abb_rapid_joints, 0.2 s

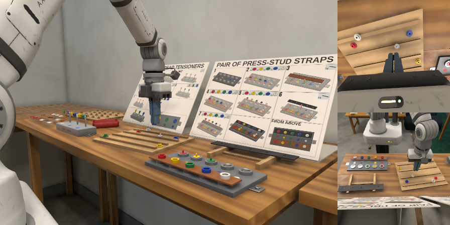R joints -29 35 90 0 55 25, 575 280 73, 0 0 -100, 6 -100 0, 3. Torso joints 400. Camera 65 -409 212, 63 77 -13, 77 -64 -2
MoveAbsJ [-28.5,34.9,89.9,-0.1,55.1,25.2], vmax, fine, tool0;
g_MoveTo 2.7;
Set_torso [399.7];

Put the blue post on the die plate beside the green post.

MoveAbsJ [-24.2,30.5,95.9,-0.2,53.7,20.9], vmax, fine, tool0;
g_MoveTo 0.0;
